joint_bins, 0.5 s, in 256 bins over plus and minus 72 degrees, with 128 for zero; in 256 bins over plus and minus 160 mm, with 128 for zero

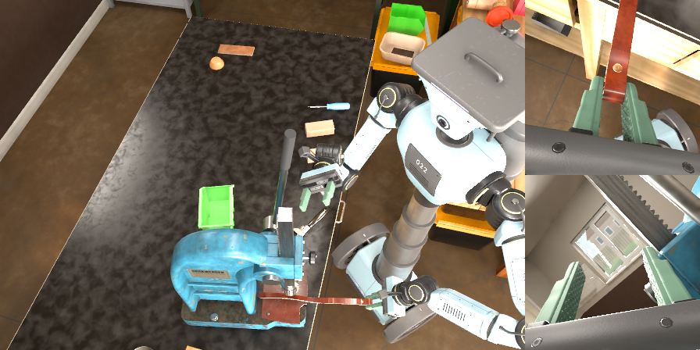R joints 35 -4 -15 127 -146 55 27, 479 -11 524, 67 68 30, 71 -47 -53, 59. L joints 83 64 -118 130 -151 40 -121, 392 200 104, 50 -35 -79, -57 -82 0, 19. Torso joints 517. Camera 797 441 1537, -20 -50 -84, -87 48 -8

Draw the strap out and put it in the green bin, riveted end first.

96 118 123 128 125 117 135 137 153 143 120 136 170 135 89 0 128
